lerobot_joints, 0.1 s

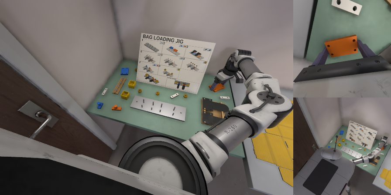R joints 52 96 -106 52 -76 81 -43, 846 -304 834, 1 0 -100, -66 75 0, 89. Torso joints 594. Base. Camera 241 20 1376, 57 16 -81, 27 -96 0
{"j1.pos": 51.8, "j2.pos": 95.9, "j3.pos": -105.5, "j4.pos": 52.2, "j5.pos": -75.7, "j6.pos": 81.2, "j7.pos": -42.8, "grip.pos": 81, "t1.pos": 593.8, "forward.pos": 0.0, "left.pos": 0.0, "turn_left.pos": 0.0}

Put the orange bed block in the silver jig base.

{"j1.pos": 51.8, "j2.pos": 95.9, "j3.pos": -105.5, "j4.pos": 52.2, "j5.pos": -75.7, "j6.pos": 81.2, "j7.pos": -42.8, "grip.pos": 71, "t1.pos": 593.8, "forward.pos": 0.0, "left.pos": -0.3, "turn_left.pos": 0.0}
